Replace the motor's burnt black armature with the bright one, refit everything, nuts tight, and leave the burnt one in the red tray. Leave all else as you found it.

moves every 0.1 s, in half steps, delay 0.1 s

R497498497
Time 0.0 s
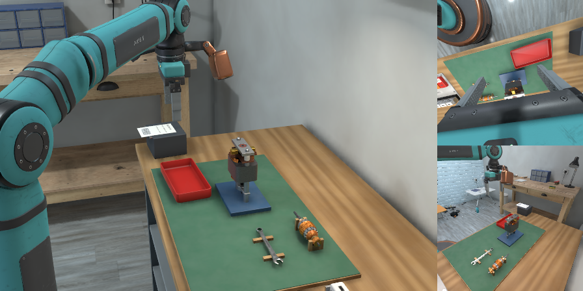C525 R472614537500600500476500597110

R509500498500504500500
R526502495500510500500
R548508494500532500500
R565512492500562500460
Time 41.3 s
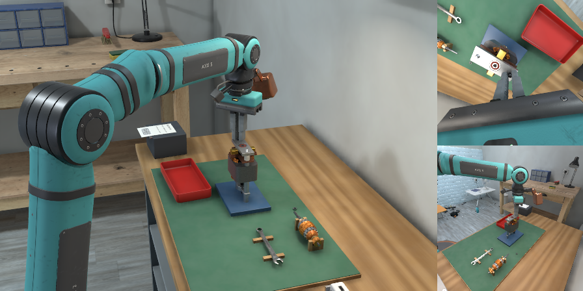C525 R513639551500600500408500539009

R499496499500368500500
R499496499501368501500
R499496499501366501500
R499496499501366501500
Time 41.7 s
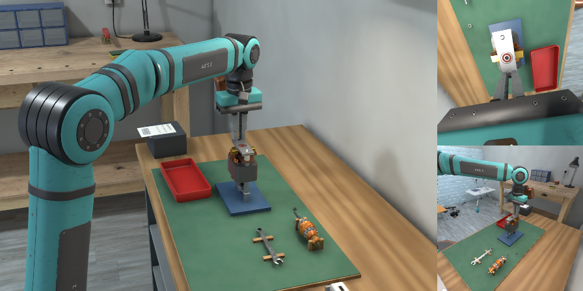C525 R513639551500600500409500459009

R499496499500366500500
R497496497500366500500
R497496497500366500500
R497496497500368500500
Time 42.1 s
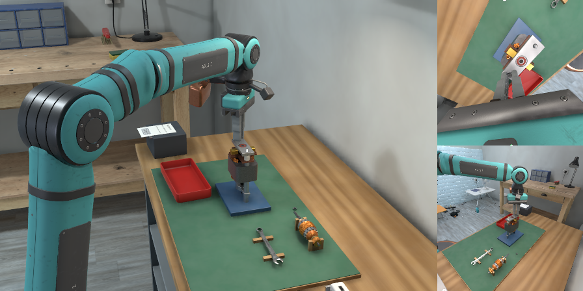C525 R513639551500600500469500405009

R497496497500368500500
R497496497500368500500
R497496497500372500500
R497496497499408499500
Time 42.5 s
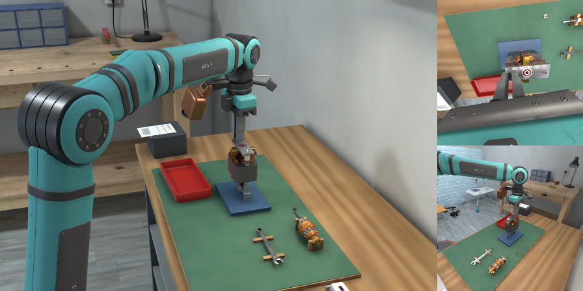C525 R513639551500600501548501412009

R497496497499452499500
hold
hold
hold
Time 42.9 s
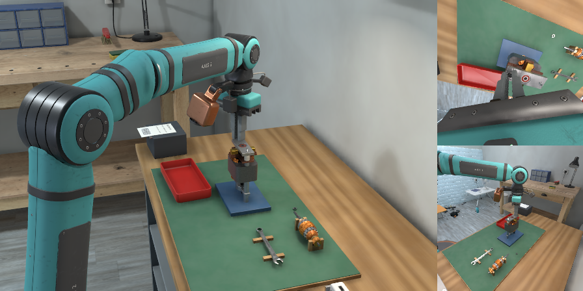C525 R513639551501600500572500431009

R499496499501546501510
R499496499501592501508
R499498499500626500500
R500498497499634501500
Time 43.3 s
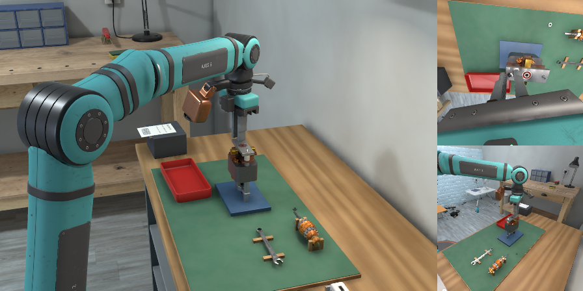C525 R513639551500600500546500411017

R500498497500634500500
R500496497501634501500
R497496497501634501500
R497498497500634500500
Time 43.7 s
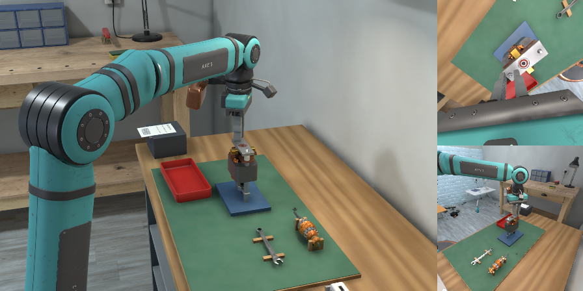C525 R513639551500600500465500406017

R497498497500634500500
R499498499501634499500
R499496499501636499500
R499496499501636499500
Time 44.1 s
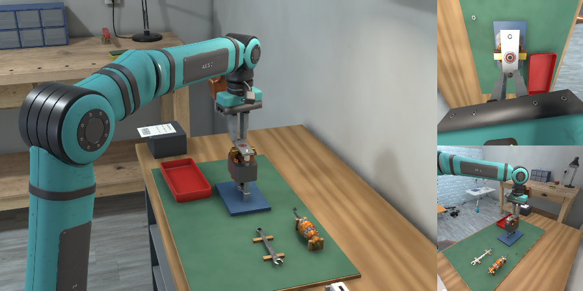C525 R513639551500600500407500462017

R497496497500634500500
R497498497500634500500
R499498496500634500500
R500498497500634500500
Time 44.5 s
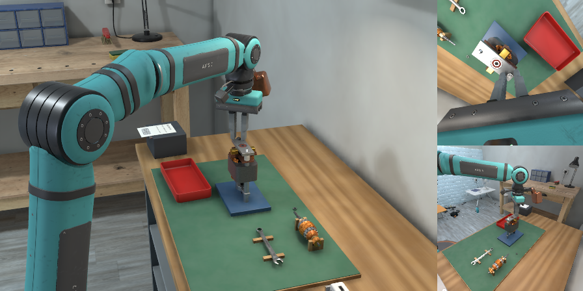C525 R513639551499600500410499543017

R499496499500634500500
R499496499499634499500
R499496499499634499500
R499498499499634499500
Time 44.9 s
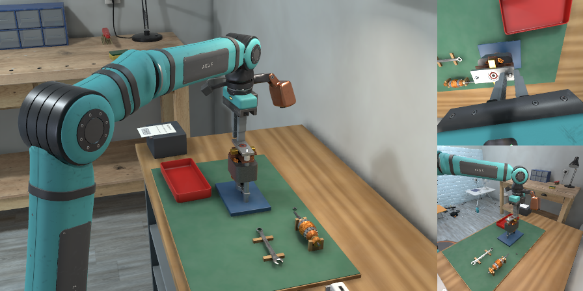C525 R513639551500600500471500596017

R497498497500634500500
R497498497500634500500
R497496497500634500500
R499496499500634500500
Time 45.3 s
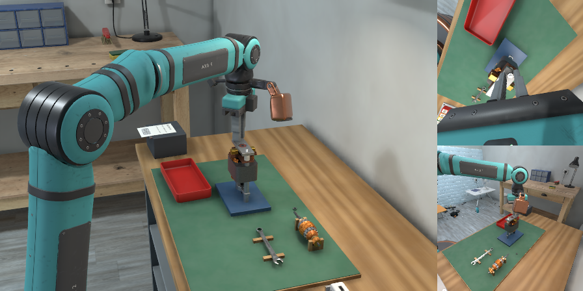C525 R513639551500600500551500586017

R499496499500632500500
R500496497500596500500
R500498497500548500483
R499498499500480500500
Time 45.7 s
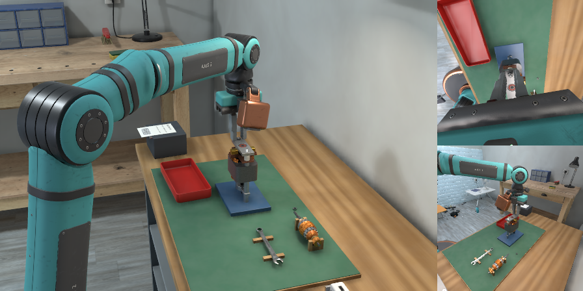C525 R513639551500600500595500532016

R499498499500422500500
R499498499500382500500
R499498499500368500500
R499498499500366500500
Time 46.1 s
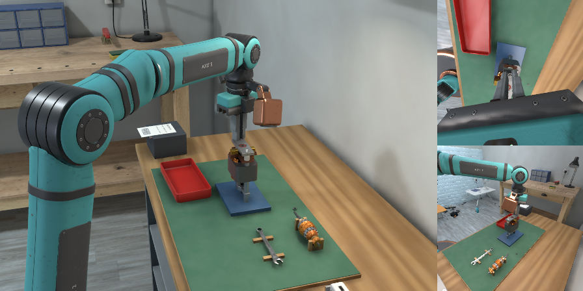C525 R513639551500600500570500571009

R499498499500366500500
R499498499501366499500
R499498499501366499500
R499498499503366500500
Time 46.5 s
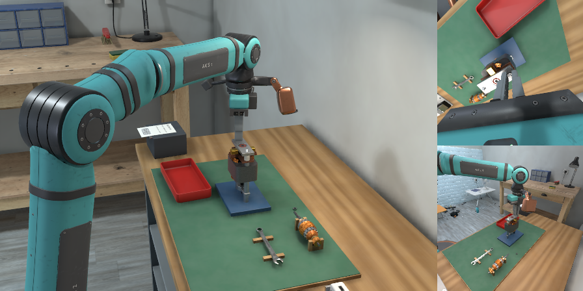C525 R513639551500600499495501600009

R499498499501366501500
R497498497501366501500
R497498497501366499500
R497498497501366499500
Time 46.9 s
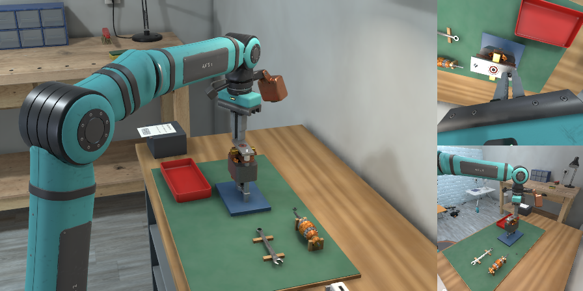C525 R513639551500600500423500564009

R497498497500366500500
R497498497499366501500
R499498499499366501500
R499498499500366503500
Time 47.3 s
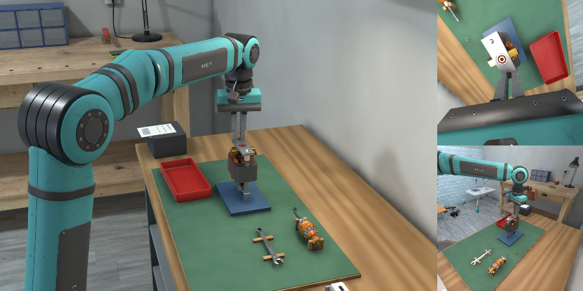C525 R513639551501600500401501486009

R500498497501366501500
R500498497501366501500
R500498497500366500500
R499498499500366500500
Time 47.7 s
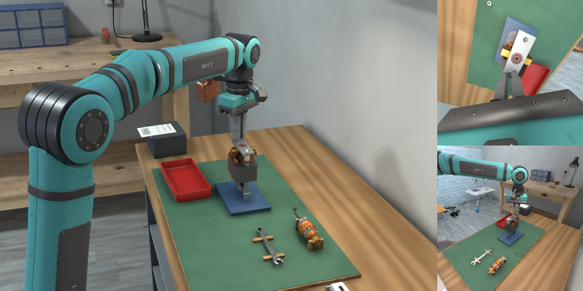C525 R513639551500600500443500418009

R499498499500366500500
R499498499500366500500
R499498499500366500500
R499498499500366500500
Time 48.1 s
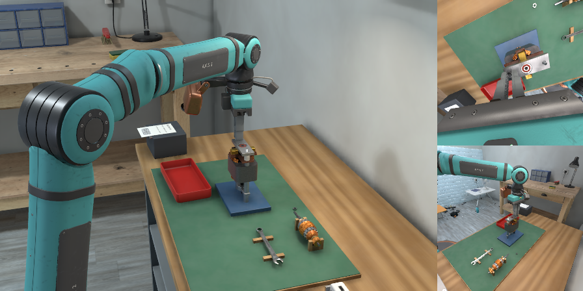C525 R513639551499600500523500403009

R499498499500394497500
R499498499500438497500
hold
hold
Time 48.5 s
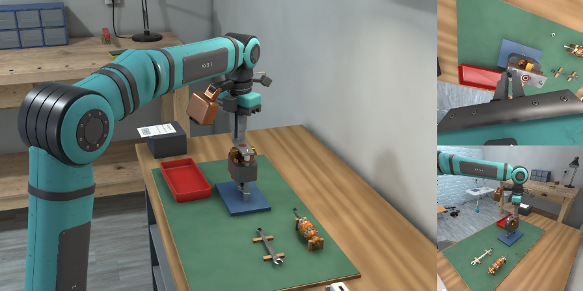C525 R513639551500600500572500431009

hold
R499498499500508500510
R499498499500546500508
R499498499501590501500
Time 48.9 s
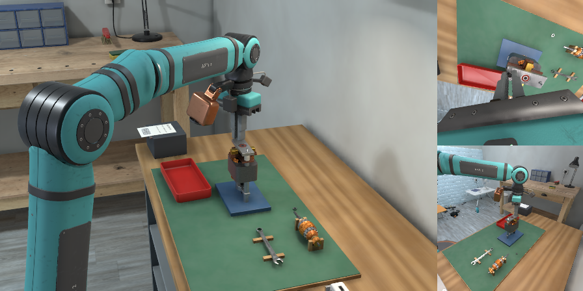C525 R513639551500600500571500429018

R499496496501622501500
R499496496500632500500
R499496496500634500500
R499498499500634500500
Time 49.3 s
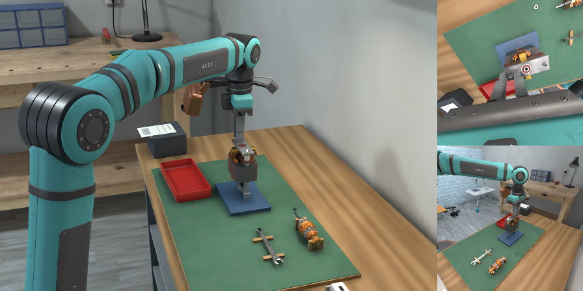C525 R513639551500600500506500400017

R499496499501636499500
R499496499501634499500
R497496497501634499500
R497498497500634500500
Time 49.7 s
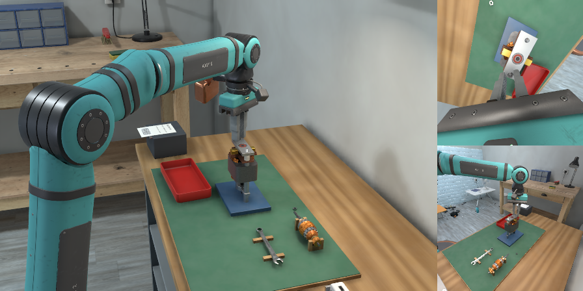C525 R513639551500600500430500428017

R497498497500634500500
R499498499500634500500
R500496497501634499500
R500496497501634499500
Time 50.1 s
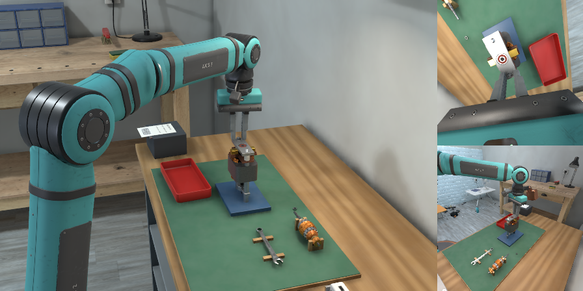C525 R513639551500600500400500503017

R497496497501634499500
R497498497500634500500
R499498499500634500500
R499498499500634500500
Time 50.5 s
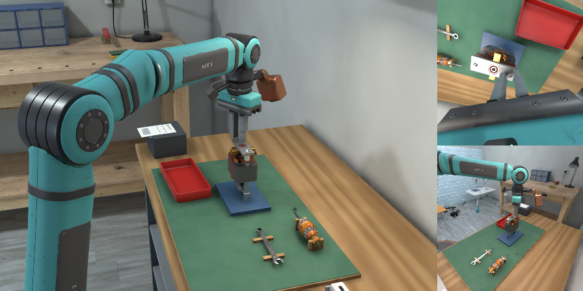C525 R513639551500600500435500576017

R499496499500634500500
R497496497500634500500
R499496499500634500500
R499496499500634500500
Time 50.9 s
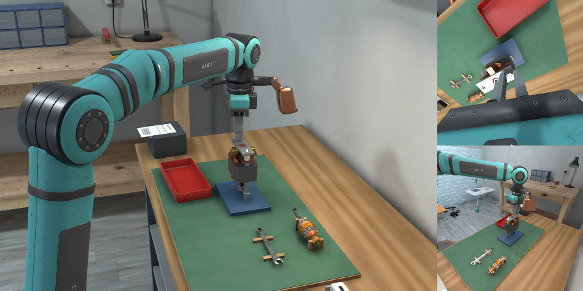C525 R513639551500600501512499599017

R499498499499634501500
R499498499499634501500
R500498497499632501500
R499496496500598500500
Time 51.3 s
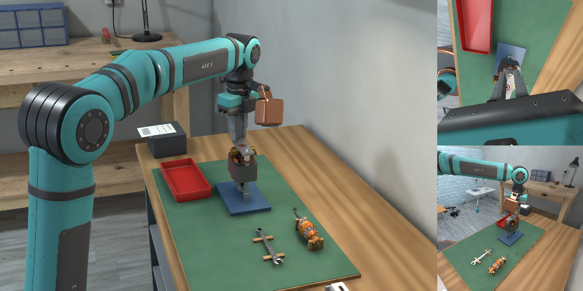C525 R513639551500600500581500558017

R497496497500550500483
R497496497500480500500
R499498499500420500500
R499498499500382500500
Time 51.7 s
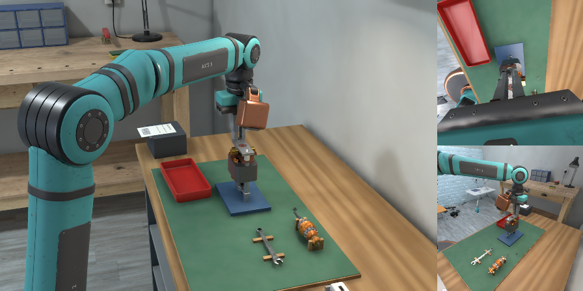C525 R513639551500600500592500539009

R499498499500368500500
R499498499500366500500
R499498499501366499500
R499498499501366499500
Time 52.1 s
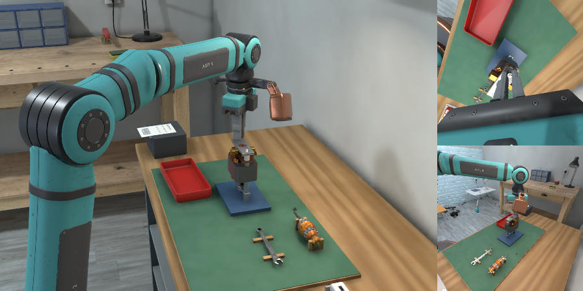C525 R513639551499600500536501593009

R499498499501366499500
R497498497501366499500
R497498497500366500500
R497498497500366500500
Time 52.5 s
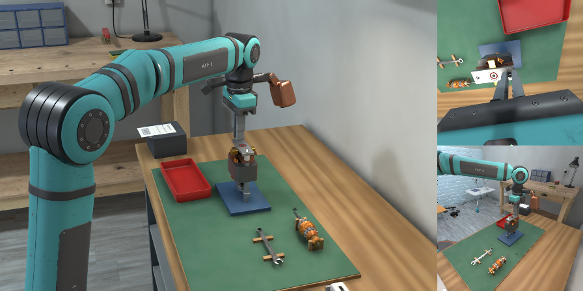C525 R513638551500600500455500589009

R497498497501366501500
R497498497501366501500
R497498497501366501500
R497498497500366500500
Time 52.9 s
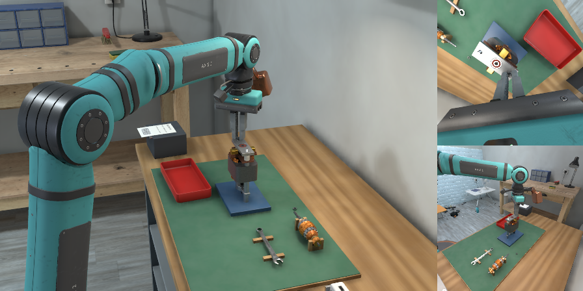C525 R513638551500600500404500527009

R497498497500366500500
R499498496500366500500
R500498497499366501500
R500498497499366501500
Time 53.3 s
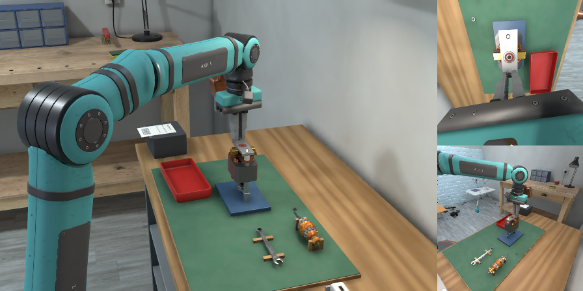C525 R513638551500600501415501447009

R500498497499366501500
R499498499500366500500
R499498499500366500500
R499498499500366500500
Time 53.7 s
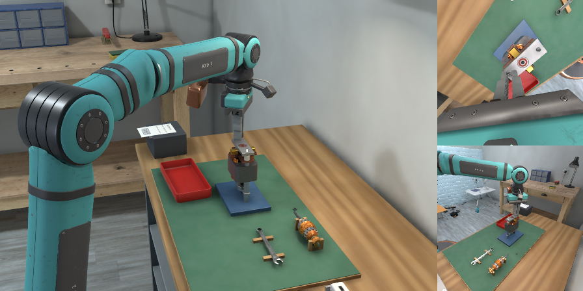C525 R513638551500600500481500402009

R500498497500366500500
R500498497500366500500
R500498497500394497500
R499498499500438497500
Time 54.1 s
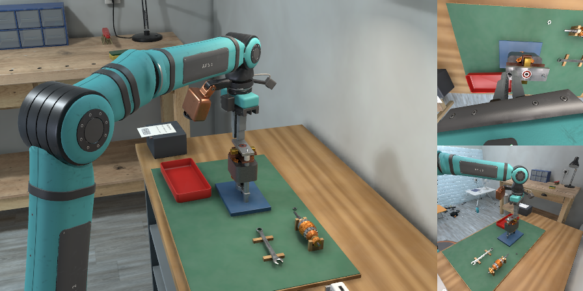C525 R513638551499600500559501420009

hold
hold
R499498499500500500500
R499498499500500500510
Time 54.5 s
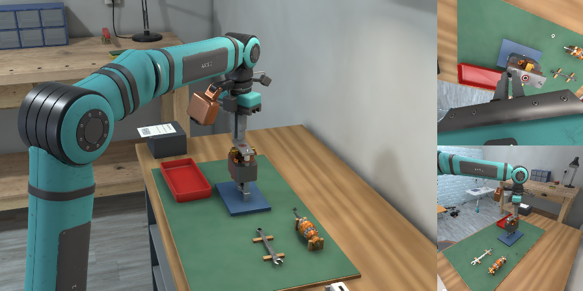C525 R513638551500600500573500431009

R499498499500530500508
R500496497500574500500
R499496496500612500500
R499496496500628500500
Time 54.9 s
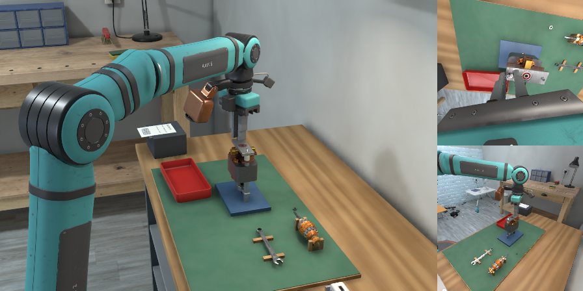C525 R513638551500600500552500415017

R499498499501634499500
R499496499501634499500
R499496499503634500500
R497496497501634501500
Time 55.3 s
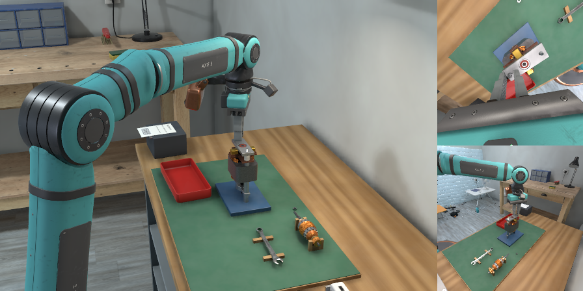C525 R513638551500600500473500404017

R497498497500634500500
R497498497500634500500
R499498499501634499500
R500496497501634499500
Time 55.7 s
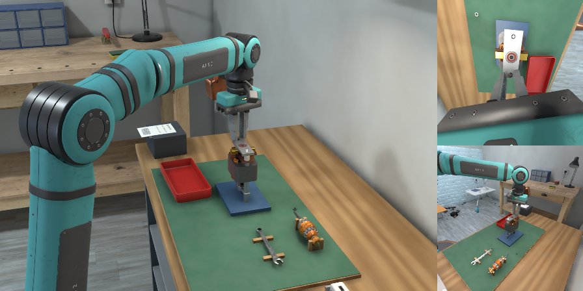C525 R513639551500600500411499455017

R500496497501634499500
R497496497500634500500
R497498497500634500500
R497498497500634500500
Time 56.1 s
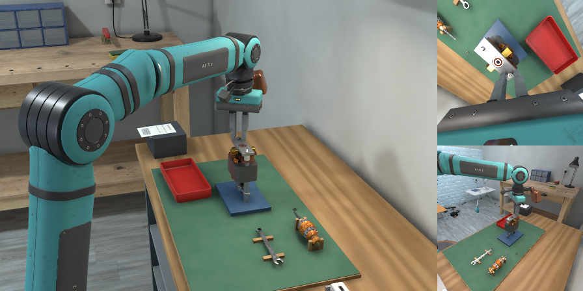C525 R513638551500600500406500535017

R499498499500634500500
R499496499500634500500
R499496499500634500500
R499496499499634499500
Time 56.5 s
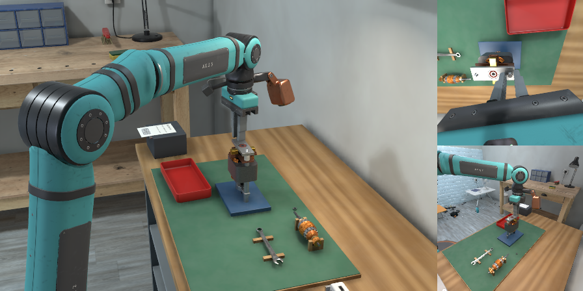C525 R513638551499600500463499593017

R497496497499636499500
R497498497500634500500
R497498497500634500500
R500498497500634500500
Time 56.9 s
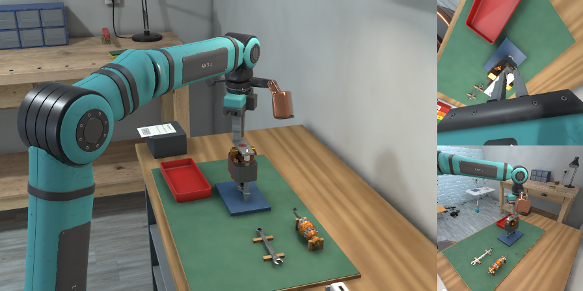C525 R513638551500600501544499590017

R499496499499634501500
R499496499500614500500
R499496499500570500500
R499498499500508500483
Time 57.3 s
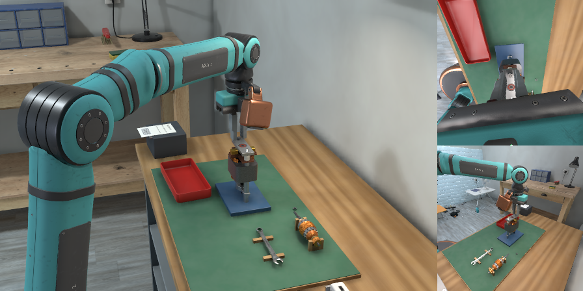C525 R513638551500600500594500535017

R500498497500442500500
R500498497500396500500
R500498497500372500500
R500498497500366500500
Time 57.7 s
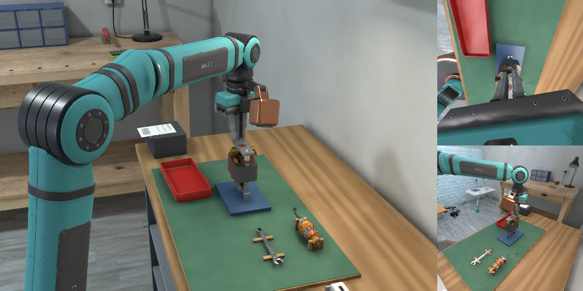C525 R513638551500600500576500565009

R499498499500366500500
R499498499501366499500
R499498499501366499500
R499498499501366499500
